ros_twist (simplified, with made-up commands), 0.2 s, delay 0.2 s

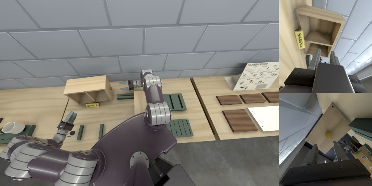R 525 -179 915, 44 90 1, -57 29 -77, 50. L 487 274 939, 68 -73 1, 1 2 100, 34. Base. Head -34 60. Camera -2 -37 1676, 41 -28 -87, -57 -82 0

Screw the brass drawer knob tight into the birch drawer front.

finished: true
